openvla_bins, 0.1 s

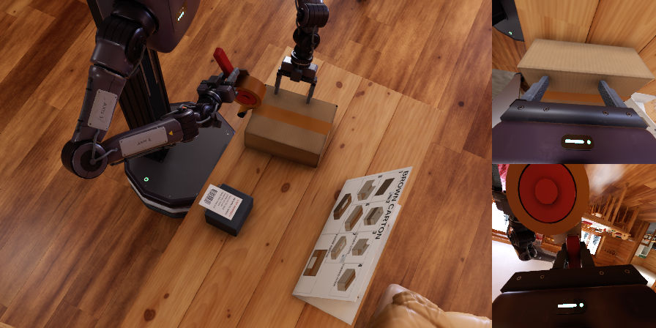R -45 -281 1639, 41 -70 59, -87 -12 47, 22. L 154 -228 1764, -14 75 65, 94 30 -14, 99. Base. Camera 1624, 0 -42 -91

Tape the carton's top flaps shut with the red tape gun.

127 127 126 128 128 128 0 128 128 128 128 128 128 229 128 128 128
